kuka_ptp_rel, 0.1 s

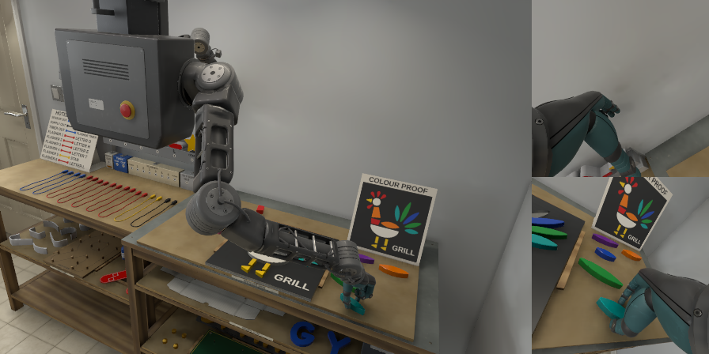R joints -48 17 50 88 74 -39 -43, 99 -667 33, 0 0 -100, 90 -44 0, 17, tips 15 24 124, 15 69 125, 6 43 74, -10 40 66. L joints 82 31 -67 110 53 -98 68, 540 61 481, 0 0 -100, -100 0 0, 96, tips 15 12 123, 21 -106 124, 4 -106 125, -13 -107 122. Torso joints 596. Base. Camera -760 -721 737, 85 35 -38, 41 -91 7

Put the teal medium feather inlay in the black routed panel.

R: GRIP(9.6)
R: SET_index({index_x 0.5, index_y -1.0, index_z 0.0})
